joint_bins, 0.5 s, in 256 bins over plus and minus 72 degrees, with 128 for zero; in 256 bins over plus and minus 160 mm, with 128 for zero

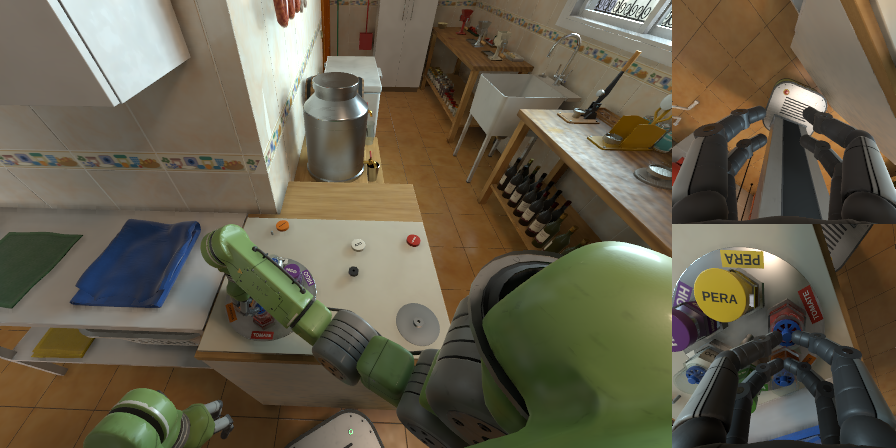R joints -28 2 55 54 123 144 27, 490 23 107, 0 0 -100, -57 82 0, 9, tips 18 -8 146, 18 16 146, -18 6 147, -18 -7 147. L joints -3 -62 55 120 119 149 -127, 243 189 98, 0 0 -100, 36 -93 0, 40, tips 18 28 147, 18 -28 146, -18 -28 146, -18 28 147. Torso joints 797. Base. Camera 103 -35 773, 61 -30 -74, -45 -89 0

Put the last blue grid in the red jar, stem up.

128 128 129 127 127 129 127 59 128 117 128 128 139 128 128 142 128 128 115 128 128 128 128 128 128 128 128 80 128 128 128 128 128 128 128 128 128 128 128 128 128 128 128 128
